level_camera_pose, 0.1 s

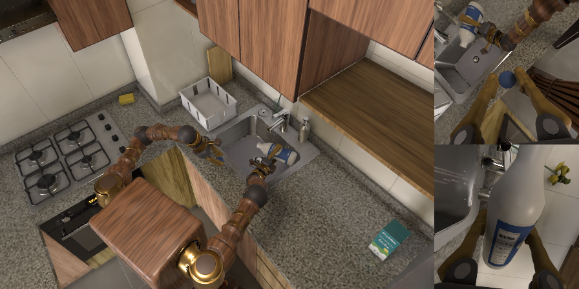R 189 1265 931, 63 1 78, 1 -100 0, 66. L -89 1085 779, 53 85 2, 4 0 -100, 31. Camera 2272, -7 78 62, 100 9 0
R547816483563501578501400500066 L478771445553585502504500400031

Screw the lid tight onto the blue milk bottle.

R544815480559505581528405485057 L478771445553585502504500400024
